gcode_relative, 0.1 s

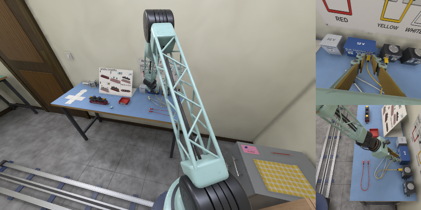R 964 -394 85, 51 -48 -71, -69 -72 0, 27. Base. Camera 50 165 789, 64 -41 -65, -54 -84 0

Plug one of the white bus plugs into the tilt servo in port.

G91 G1 X-2.6 Y6.6 Z2.7 A-0.5 B0.5 C3.4 S26.8
